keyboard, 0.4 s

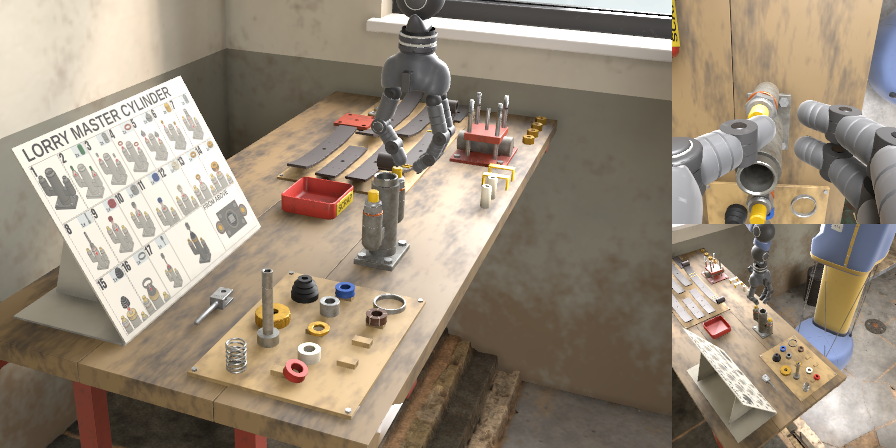R 134 469 1313, 0 100 2, 92 1 -40, 15, tips 0 -18 177, 15 19 178, -15 19 178. Base. Camera 629, 1 41 91, 100 -2 0

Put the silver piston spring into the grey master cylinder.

> a3 r6 s4 z10 thumb 0 -8 0 index 0 5 0 middle 0 5 0
